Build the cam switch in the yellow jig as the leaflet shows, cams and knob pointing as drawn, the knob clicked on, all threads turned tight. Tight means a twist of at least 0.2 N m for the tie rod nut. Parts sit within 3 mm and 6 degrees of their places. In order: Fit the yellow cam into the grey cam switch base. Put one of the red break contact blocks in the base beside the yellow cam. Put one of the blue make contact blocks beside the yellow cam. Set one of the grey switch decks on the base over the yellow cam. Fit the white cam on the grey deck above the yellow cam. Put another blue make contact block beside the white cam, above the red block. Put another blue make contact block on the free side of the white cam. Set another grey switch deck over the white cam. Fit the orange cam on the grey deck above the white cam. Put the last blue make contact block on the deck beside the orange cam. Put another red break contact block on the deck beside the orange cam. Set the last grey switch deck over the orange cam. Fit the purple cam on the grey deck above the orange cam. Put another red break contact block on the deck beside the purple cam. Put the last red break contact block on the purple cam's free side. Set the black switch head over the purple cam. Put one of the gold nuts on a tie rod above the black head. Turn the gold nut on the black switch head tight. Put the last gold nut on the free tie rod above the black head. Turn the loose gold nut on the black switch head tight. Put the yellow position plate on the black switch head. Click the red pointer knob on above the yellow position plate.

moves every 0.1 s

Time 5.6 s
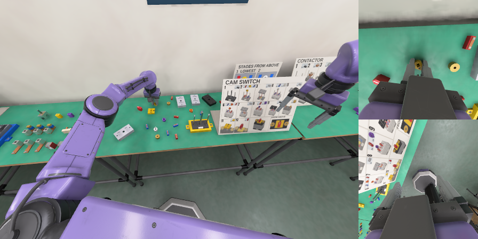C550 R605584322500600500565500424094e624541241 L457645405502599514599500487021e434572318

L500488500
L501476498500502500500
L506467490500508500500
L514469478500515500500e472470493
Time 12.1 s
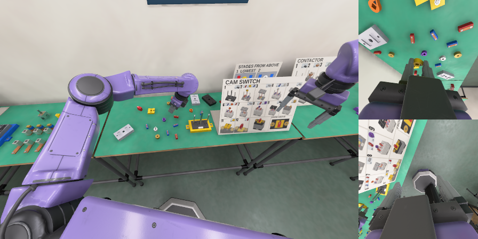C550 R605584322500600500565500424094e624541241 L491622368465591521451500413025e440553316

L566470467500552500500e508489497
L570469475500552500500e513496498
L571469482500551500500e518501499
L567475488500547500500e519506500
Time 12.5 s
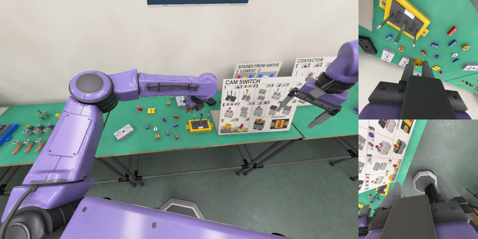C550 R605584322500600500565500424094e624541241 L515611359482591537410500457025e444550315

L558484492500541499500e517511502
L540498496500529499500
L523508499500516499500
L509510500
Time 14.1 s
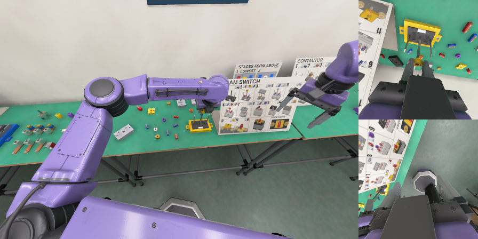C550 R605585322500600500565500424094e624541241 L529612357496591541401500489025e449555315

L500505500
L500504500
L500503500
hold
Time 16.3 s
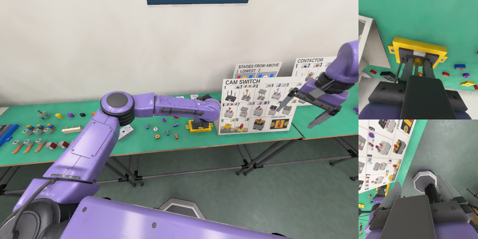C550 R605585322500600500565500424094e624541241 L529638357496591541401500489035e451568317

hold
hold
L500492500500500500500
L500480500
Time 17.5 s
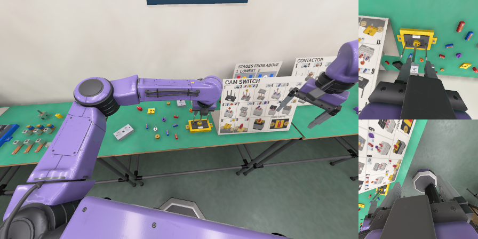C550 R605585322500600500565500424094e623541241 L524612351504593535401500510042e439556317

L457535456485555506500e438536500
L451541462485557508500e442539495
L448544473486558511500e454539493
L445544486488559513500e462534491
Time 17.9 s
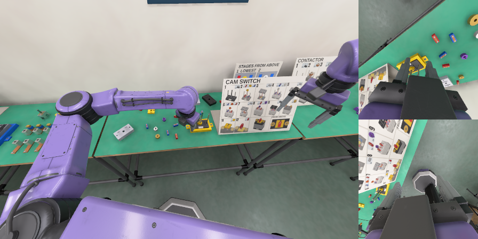C550 R605584322500600500565500424094e624541241 L511622339512598516422499562042e420569316

L450539496490554513500e474528492
L459531500493544511500
L474519501496529508500
L487509501498515505500
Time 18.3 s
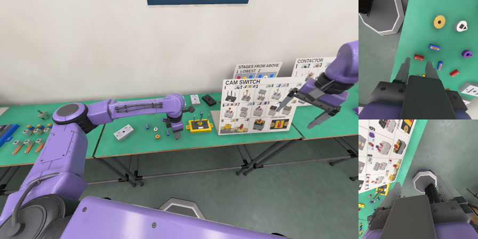C550 R605585322500600500565500424094e624541240 L494636337502600500474500597042e413577314

hold
L499501500
hold
hold
hold
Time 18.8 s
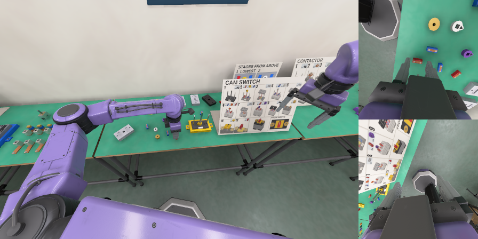C550 R605585322500600500565500424094e624541241 L493637338500600500479500598042e413577314

hold
L500508500
L500516500
L500520500
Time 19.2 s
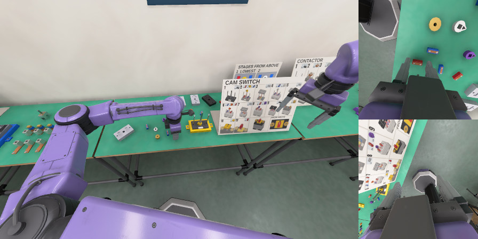C550 R605585322500600500565500424094e624541241 L493641338500600500479500598042e413578314

L500517500
L500511499
L500505499501499500500
hold
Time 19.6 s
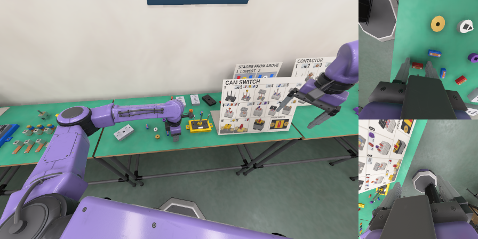C550 R605585322500600500565500424094e624541241 L493644337500600500479500598042e413580314

L500500500
hold
L500500500500500500460
L500500500500500500460
L500500500500500500467
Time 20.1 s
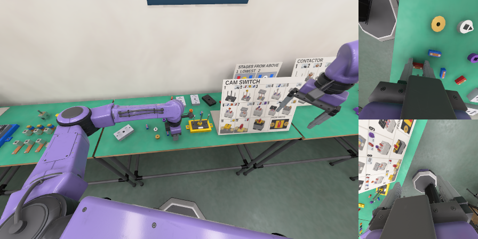C550 R605585322500600500565500424094e624541241 L493644337500600500478500598029e413580314

hold
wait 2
L500489500e499498500
L501476501e500491501
L507457504500501499500e504480503
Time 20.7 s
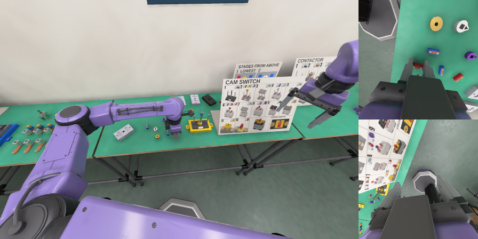C550 R605584322500600500565500424094e624541241 L493641337500600500478500598029e413579314

Re500500500 L515445510500502500500e515472506
L529442518500504500500e532470510
L542447526500505500500e548473512
L551456531500506500500e559479511
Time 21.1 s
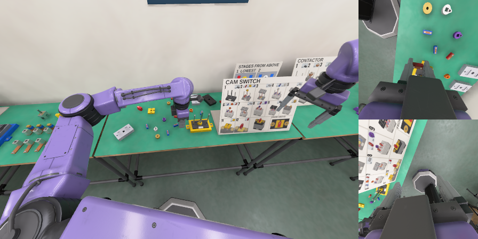C550 R605584322500600500565500424094e624541241 L504620344500600500483500598029e422569317

L554464533500506500500e564485507
L549478530501505500500
L540492525501504499500
L526515517501503499500
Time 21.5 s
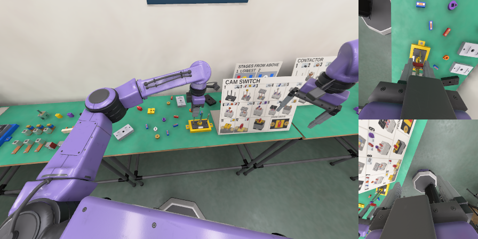C550 R605584322500600500565500424094e623541241 L519613354499600500489500599029e442565318

L513535510
L503551504501501500500e503528502
L498557502e499533501
L498549500
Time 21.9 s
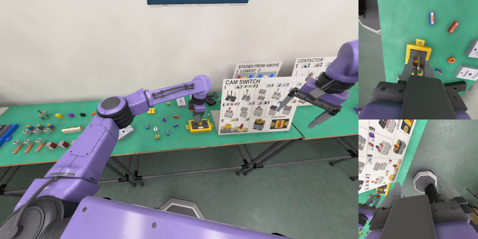C550 R605585322500600500565500424094e624541241 L521630356500600500490500599029e447574318

L499536499
L499519499
hold
hold
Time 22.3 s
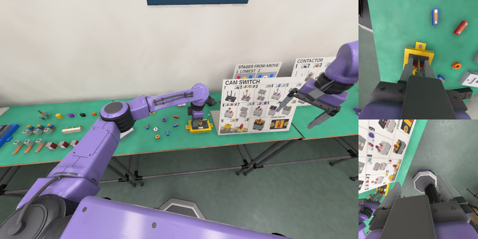C550 R605585322500600500565500424094e624541241 L521637355500600501490499599029e446579318

hold
L500500500
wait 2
L501501500
L501503501
L502505501
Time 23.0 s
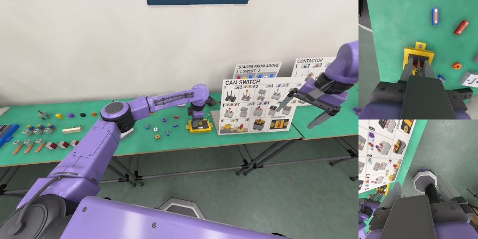C550 R605585322500600500565500424094e624541241 L521637356500600501490499599029e446579318

L501506500
L501505500
L500505500
L500504500
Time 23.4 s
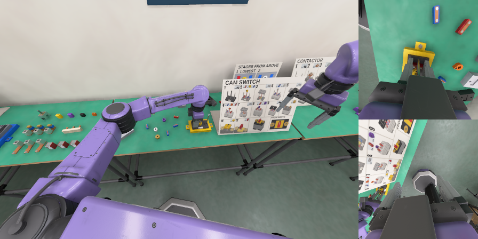C550 R605585322500600500565500424094e624541241 L522639356500600501490499599029e447580318

hold
hold
L500501500500500500510
L500499500500500500509
L500489500
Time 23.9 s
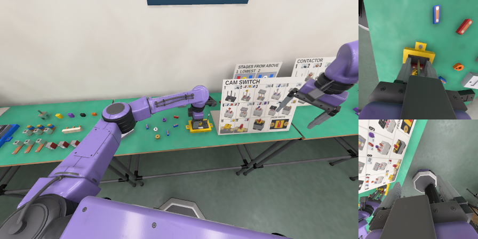C550 R605585322500600500565500424094e624541241 L522640356500600501490499599038e447580318

L500475500
L499456499e499479502
L499442499e498472500
L499440499e502470500
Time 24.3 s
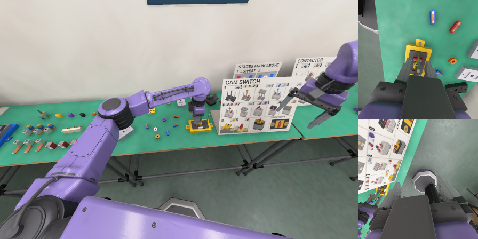C550 R605584322500600500565500424094e624541241 L522627356500600501490499599038e446573318

L498447500500499500500e501474499
L490466500500492500500e491480499
L480484500499482500505e481487500
L472501500499468500500e472491500
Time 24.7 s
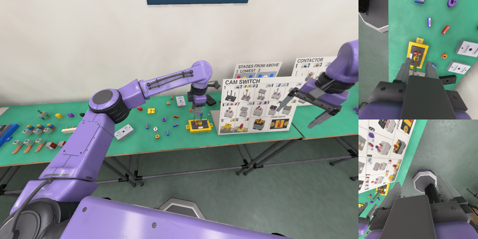C550 R605584322500600500565500424094e623541241 L519613356500600501482499598043e443566318

L468510500499457500500e468493499
L468515500500449500500e468493498
L469518499500446500500e469494497
L471520499500444500500e474494497
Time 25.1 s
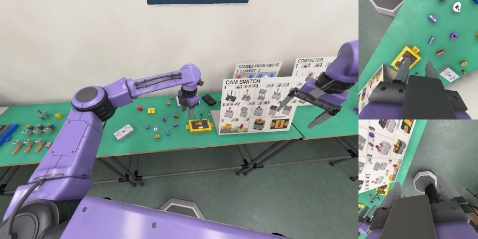C550 R605584322500600500565500424094e624541241 L508617356500600501433499574043e433563318

L472522499499444500500e475495496
L474524500499444500500e479496496
L476526500500444500500e481497496
L480529500500445500500e486499497
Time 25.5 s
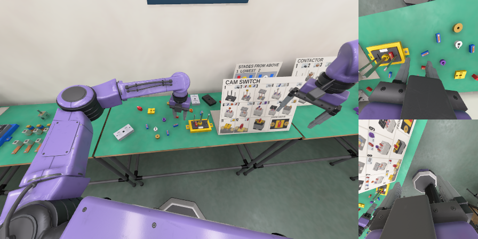C550 R605584322500600500565500424094e624541241 L500624355500600500403500525043e425562316

L484530499500448500500e490500498
L489529500500459500500
L494524500500471500500
L497516500500483500500
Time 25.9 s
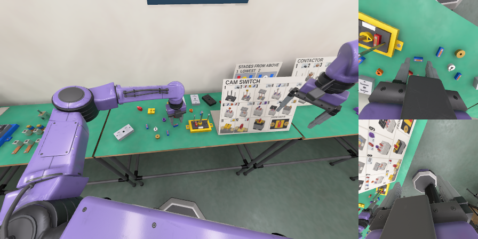C550 R605584322500600500565500424094e624541241 L495635355500600500406500465043e423562316

hold
hold
hold
hold
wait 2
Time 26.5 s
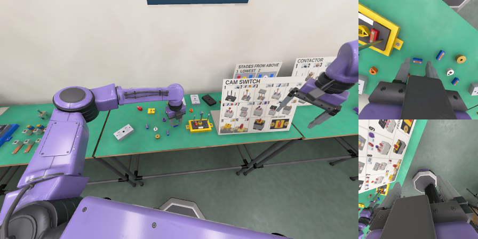C550 R605584322500600500565500424094e624541241 L494637355500600500409500458043e423563316

L500508500
L500515500
L500520500
L500517500
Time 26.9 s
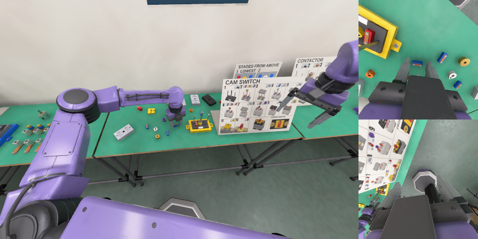C550 R605584322500600500565500424094e624541241 L494641355500600500409500458043e423564316

L501511500
hold
L500502499
hold
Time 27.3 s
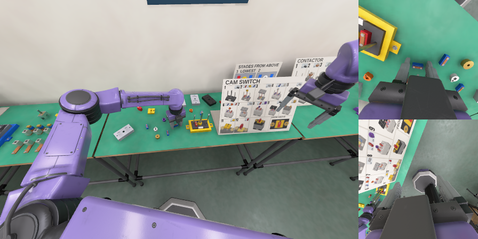C550 R605584322500600500565500424094e624541241 L495644355500600500409500458043e424566317

L499500500500500500460
L500500500500500500460
L500499500500500500466
hold
hold
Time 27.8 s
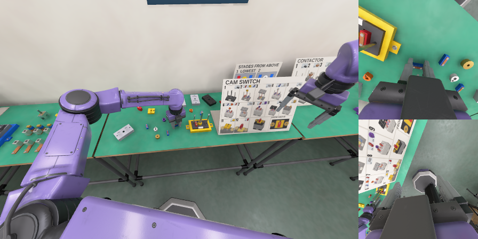C550 R605584322500600500565500424094e624541241 L495644355500600500409500458029e424565317

L500500500
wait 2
L500489500e497498499
L501476499500499500500e497491498
L507457497500494500500e500481497
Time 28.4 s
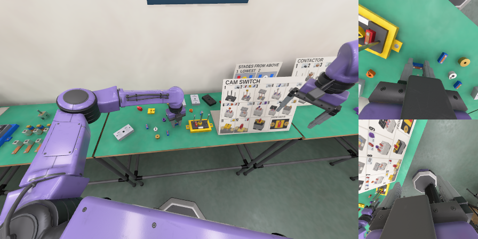C550 R605584322500600500565500424094e624541241 L495639355500600500409500458029e423565316

L516445493500487500500
L531444486500474500500
L546450480500463500500
L558458482500455500500
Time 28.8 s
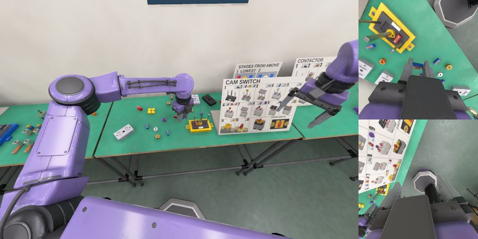C550 R605584322500600500565500424094e624541241 L506621351500600501427500431029e429553315

L564462489500453500500e561471492
L564466504500452500500e568483490
L561470516500452500500e572496488
L552484522500454499500
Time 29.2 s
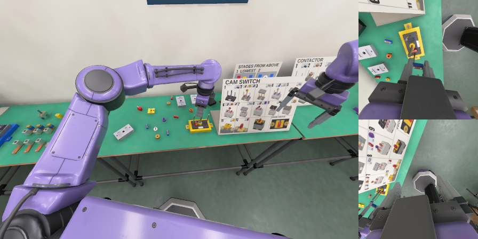C550 R605584322500600500565500424094e624541241 L527609352499600500476499403029e452546312

L542501522500459499500
L527527516501471499500
L515549510501483500500
L505561505
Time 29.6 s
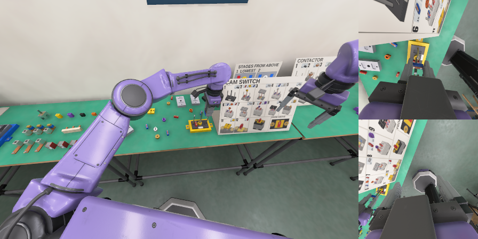C550 R605584322500600500565500424094e623541241 L537619357499600500509500400029e468552309

L501562503
L499551502
L500536500e499519503
L499520500
